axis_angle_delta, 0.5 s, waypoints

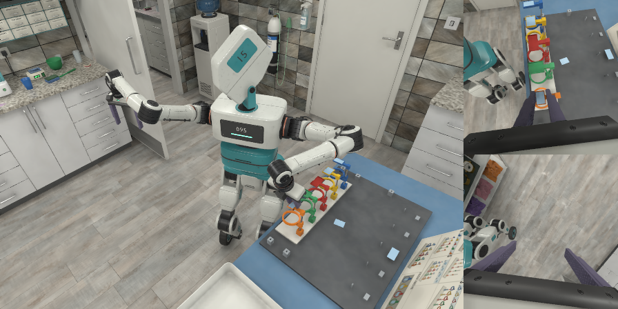R 171 -604 234, 0 0 -100, 0 -100 0, 128. L 380 294 178, -37 19 -91, 40 92 3, 27. Base. Camera 1176 380 1079, -71 -30 -64, -35 93 -5

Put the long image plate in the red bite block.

left position: -0.1 -0.1 0.0
base: 0.0 0.0 0.0
